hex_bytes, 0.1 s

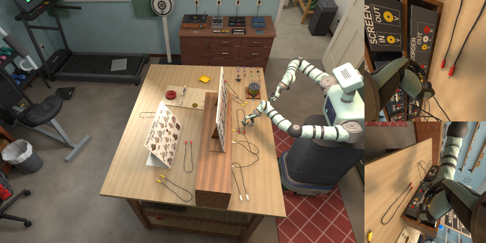R 605 1211 1242, -67 72 18, -26 0 -97, 10, tips 14 24 90, 14 56 92, 5 36 63. L 422 1325 1061, -12 81 -57, 98 -1 -21, 10, tips 15 -23 90, 15 -56 92, 5 -36 63. Base. Camera 1413, -5 76 65, 100 6 0

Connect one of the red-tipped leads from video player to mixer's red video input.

800800800800800800E1080080080080080080080080080085B7EF8707ED8037E0E02800800800800800800800800800800800800
